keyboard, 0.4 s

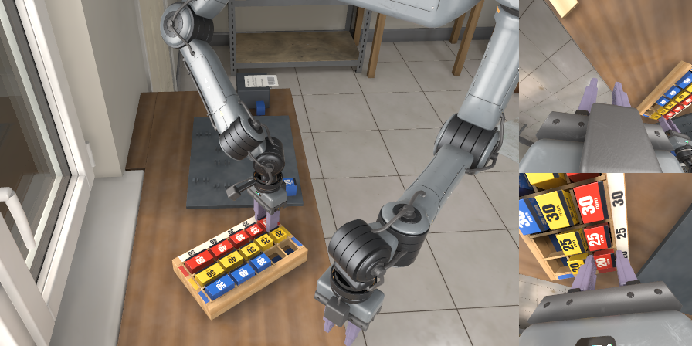R 28 888 824, 0 100 0, -60 0 80, 37. L 149 742 439, 0 100 0, -78 0 63, 30. Base. Camera 946, 1 66 75, 100 -1 0

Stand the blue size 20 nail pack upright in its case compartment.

R> r39 w15 e3 z3
